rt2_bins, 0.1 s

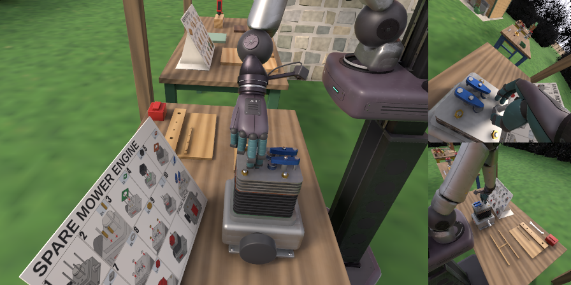R 373 283 232, 0 1 -100, 2 100 1, 28, tips 16 25 124, 24 68 125, 6 68 126, -10 40 66, -21 39 60. Base. Camera 444 781 628, 3 -81 -59, -100 -5 3

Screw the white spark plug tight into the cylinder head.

0 128 128 128 128 128 129 182 128 128 128 128 128 128 128 128 128 128 128 128 128 128 128 128 128 128
